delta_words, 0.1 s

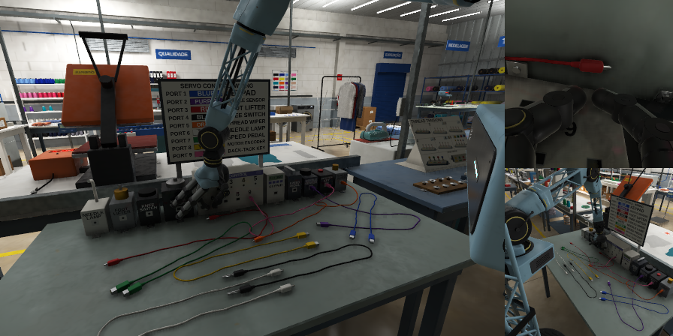R -157 395 819, -13 96 23, -86 0 -51, 4, tips 0 -15 176, 30 124 157, 0 13 178, -30 124 157. Camera 451, 0 30 95, 100 1 0

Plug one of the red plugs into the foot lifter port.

R right 1 down 17 tipleft 1 open 1t500499501i500501499m500500500r500500500
